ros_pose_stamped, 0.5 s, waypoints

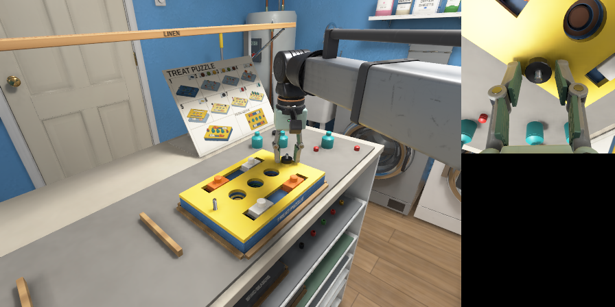R 674 -367 68, 0 0 -100, 73 68 0, 38. Camera 355 143 387, 64 -61 -46, -71 -71 -4
pose: {position: {x: 0.6737, y: -0.3668, z: 0.0678}, orientation: {x: 0.401, y: 0.916, z: 0.000, w: 0.001}}
gripper: {position: 0.0380}

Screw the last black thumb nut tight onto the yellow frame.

pose: {position: {x: 0.7031, y: -0.4011, z: 0.1010}, orientation: {x: 0.259, y: 0.966, z: 0.000, w: 0.001}}
gripper: {position: 0.0410}
